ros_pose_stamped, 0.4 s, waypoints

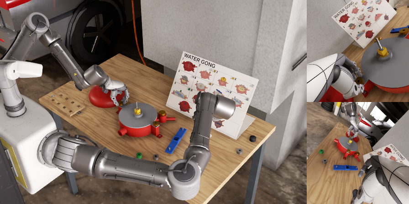R 613 -400 174, 0 1 -100, 39 92 1, 24, tips 15 23 122, 17 78 124, 7 47 80, -11 44 72. L 615 98 81, 0 1 -100, -97 26 1, 18, tips 16 -34 134, 26 -68 135, 6 -69 135, -11 -45 62. Base. Camera -378 -1061 1273, 57 54 -62, 66 -75 -3
right_pose: {position: {x: 0.6134, y: -0.4001, z: 0.1739}, orientation: {x: -0.199, y: -0.980, z: -0.003, w: 0.001}}
right_gripper: {position: 0.0238}
right_thumb: {thumb_x: 0.0151, thumb_y: 0.0225, thumb_z: 0.1218}
right_index: {index_x: 0.0172, index_y: 0.0782, index_z: 0.1236}
right_middle: {middle_x: 0.0069, middle_y: 0.0468, middle_z: 0.0802}
right_ring: {ring_x: -0.0107, ring_y: 0.0439, ring_z: 0.0715}
left_pose: {position: {x: 0.6155, y: 0.0979, z: 0.0806}, orientation: {x: -0.608, y: 0.794, z: 0.006, w: 0.003}}
left_gripper: {position: 0.0180}
left_thumb: {thumb_x: 0.0158, thumb_y: -0.0339, thumb_z: 0.1339}
left_index: {index_x: 0.0258, index_y: -0.0676, index_z: 0.1349}
left_middle: {middle_x: 0.0059, middle_y: -0.0686, middle_z: 0.1349}
left_ring: {ring_x: -0.0108, ring_y: -0.0446, ring_z: 0.0619}
base: {forward: 0.0000, left: 0.0000, turn_left: 0.000}

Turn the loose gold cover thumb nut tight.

right_pose: {position: {x: 0.6135, y: -0.4006, z: 0.1737}, orientation: {x: -0.199, y: -0.980, z: -0.002, w: 0.001}}
right_thumb: {thumb_x: 0.0144, thumb_y: 0.0225, thumb_z: 0.1217}
right_index: {index_x: 0.0172, index_y: 0.0784, index_z: 0.1236}
right_middle: {middle_x: 0.0069, middle_y: 0.0468, middle_z: 0.0800}
right_ring: {ring_x: -0.0107, ring_y: 0.0439, ring_z: 0.0710}
left_pose: {position: {x: 0.6177, y: 0.0993, z: 0.0805}, orientation: {x: -0.216, y: 0.976, z: 0.001, w: 0.001}}
left_gripper: {position: 0.0042}
left_thumb: {thumb_x: 0.0176, thumb_y: -0.0554, thumb_z: 0.1260}
left_index: {index_x: 0.0241, index_y: -0.0589, index_z: 0.1313}
left_middle: {middle_x: 0.0061, middle_y: -0.0586, middle_z: 0.1307}
left_ring: {ring_x: -0.0108, ring_y: -0.0469, ring_z: 0.0605}
base: {forward: 0.0000, left: 0.0004, turn_left: 0.000}
